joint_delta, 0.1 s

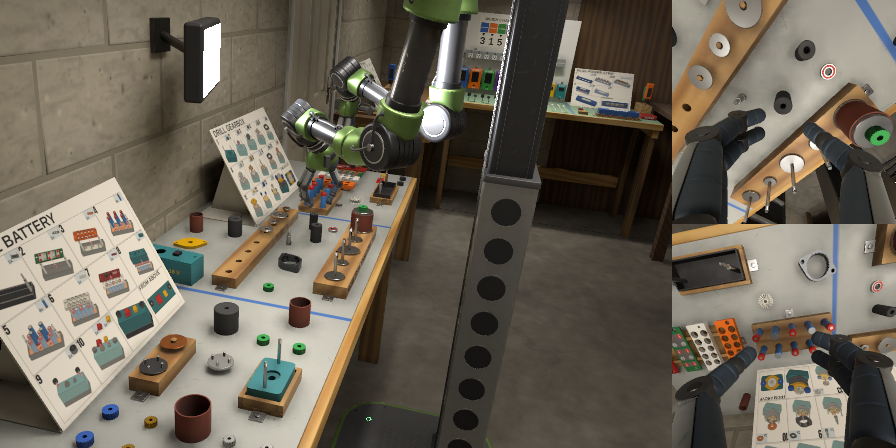R joints 24 -9 119 -37 -92 -119, 364 -421 209, 0 0 -100, 5 100 0, 60, tips 0 -39 145, 12 38 147, -12 38 147. L joints -39 6 88 40 -102 82, 353 -89 123, 0 0 -100, -79 -61 0, 41, tips 0 30 146, 12 -28 146, -12 -28 147. Torso joints 836. Base. Camera -20 1389 648, 20 -91 -36, -97 -24 8

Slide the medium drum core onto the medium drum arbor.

R500500500500500500501t500501500i500500500m500500500 L500504449495536470495t500496500i500504500m500505500 B500500500
